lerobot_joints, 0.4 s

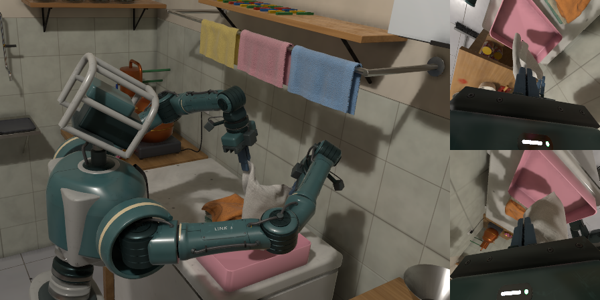R joints 97 30 -76 62 -66 87 76, 586 -119 280, 4 56 -83, -64 -62 -45, 2. L joints 118 2 -77 78 99 -102 13, 434 -71 372, 29 -7 -95, 88 42 23, 2. Torso joints 394. Base. Camera -287 -1049 927, 51 77 -39, 85 -52 8
{"right_j1.pos": 97.3, "right_j2.pos": 30.4, "right_j3.pos": -76.3, "right_j4.pos": 62.1, "right_j5.pos": -65.8, "right_j6.pos": 86.8, "right_j7.pos": 76.4, "right_grip.pos": 2, "left_j1.pos": 117.8, "left_j2.pos": 2.3, "left_j3.pos": -76.6, "left_j4.pos": 78.0, "left_j5.pos": 99.1, "left_j6.pos": -101.6, "left_j7.pos": 12.9, "left_grip.pos": 2, "t1.pos": 394.2, "forward.pos": 0.0, "left.pos": 0.0, "turn_left.pos": 0.0}

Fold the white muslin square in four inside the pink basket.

{"right_j1.pos": 99.5, "right_j2.pos": 28.7, "right_j3.pos": -77.7, "right_j4.pos": 61.8, "right_j5.pos": -70.3, "right_j6.pos": 86.6, "right_j7.pos": 70.6, "right_grip.pos": 2, "left_j1.pos": 117.1, "left_j2.pos": 0.3, "left_j3.pos": -77.6, "left_j4.pos": 77.0, "left_j5.pos": 100.7, "left_j6.pos": -102.9, "left_j7.pos": 25.6, "left_grip.pos": 0, "t1.pos": 394.2, "forward.pos": 0.0, "left.pos": 0.1, "turn_left.pos": 0.0}
